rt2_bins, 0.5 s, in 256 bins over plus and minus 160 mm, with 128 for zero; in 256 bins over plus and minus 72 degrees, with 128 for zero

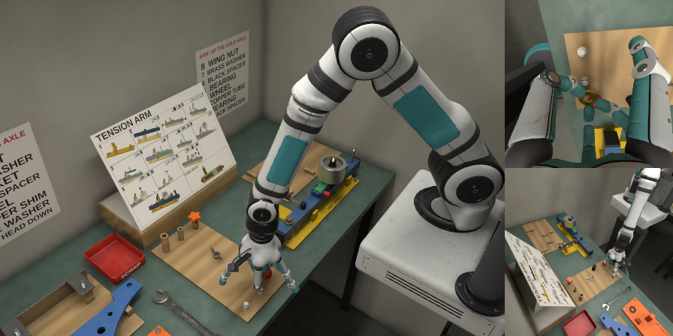R 390 239 65, 0 1 -100, 54 -84 -1, 22, tips 0 -21 132, 90 -29 145, 10 14 133, -11 15 133, -95 -31 143. Base. Camera -17 802 953, 49 -62 -61, -78 -63 2

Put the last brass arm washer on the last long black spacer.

0 139 40 157 128 128 128 244 128 128 128 128 128 128 128 128 128 128 127 128 128 128 128 128 128 128
